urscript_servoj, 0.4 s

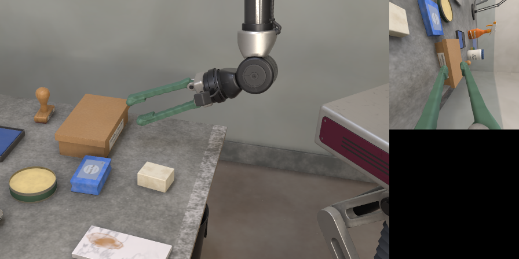R joints -18 64 14 129 -15 -72 71, 492 352 92, 61 66 -43, 27 34 90, 33. Torso joints 232. Camera -424 867 689, 69 -50 -52, -56 -83 5
servoj([-0.3144, 1.1160, 0.2441, 2.2454, -0.2668, -1.2592, 1.2314])
rq_move(167)
set_torso([0.232])

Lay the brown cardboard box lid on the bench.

servoj([-0.3170, 1.2624, 0.2449, 2.1459, -0.2708, -1.3951, 1.2401])
set_torso([0.231])
